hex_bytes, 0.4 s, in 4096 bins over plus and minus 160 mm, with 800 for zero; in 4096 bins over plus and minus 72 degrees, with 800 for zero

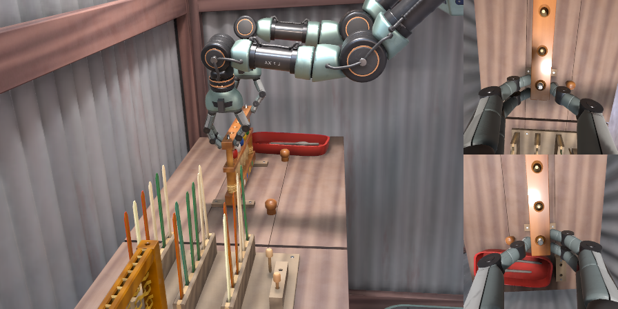R 15 429 1544, -6 98 -21, -98 -2 17, 22, tips 0 -20 145, 12 19 146, -12 19 146. L -39 429 1254, 2 98 22, 98 2 -18, 22, tips 0 20 145, 12 -20 146, -12 -20 146. Base. Camera 613, -2 35 94, 100 7 0

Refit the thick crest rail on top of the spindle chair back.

8098087D4800800800F088008008008008008008008008008097F97D6800800800F03800800800800800800800800800800800800
